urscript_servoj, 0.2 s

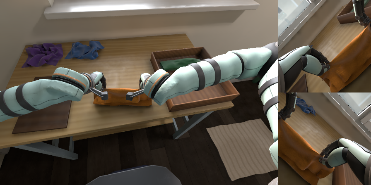R joints 88 57 -81 132 71 -105 142, 476 -101 72, 8 8 -99, 99 -12 7, 0, tips 13 36 102, 18 48 104, 3 48 104. L joints 68 48 -56 123 65 -97 101, 505 58 72, 5 -10 -99, -97 23 -7, 0, tips 13 -37 102, 18 -48 104, 4 -46 103. Torso joints 154. Base. Camera 200 -16 491, 53 -14 -84, -18 -98 5
servoj([1.5356, 0.9890, -1.4172, 2.3123, 1.2398, -1.8400, 2.4808]) # right
rq_move(255) # right
set_thumb([0.013, 0.036, 0.102]) # right
set_index([0.018, 0.048, 0.104]) # right
set_middle([0.003, 0.048, 0.104]) # right
servoj([1.1909, 0.8336, -0.9843, 2.1504, 1.1279, -1.7001, 1.7661]) # left
rq_move(255) # left
set_thumb([0.013, -0.037, 0.102]) # left
set_index([0.018, -0.048, 0.104]) # left
set_middle([0.004, -0.046, 0.103]) # left
set_torso([0.154])
set_base([0.000, 0.000, 0.0000])

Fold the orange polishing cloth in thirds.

servoj([1.5484, 0.9985, -1.4086, 2.3228, 1.2524, -1.8423, 2.4727]) # right
rq_move(254) # right
set_thumb([0.013, 0.041, 0.101]) # right
set_index([0.017, 0.042, 0.102]) # right
set_middle([0.003, 0.046, 0.103]) # right
servoj([1.2083, 0.8325, -0.9807, 2.1634, 1.1574, -1.7415, 1.8078]) # left
set_thumb([0.014, -0.042, 0.100]) # left
set_index([0.017, -0.043, 0.102]) # left
set_base([0.000, 0.000, 0.0003])
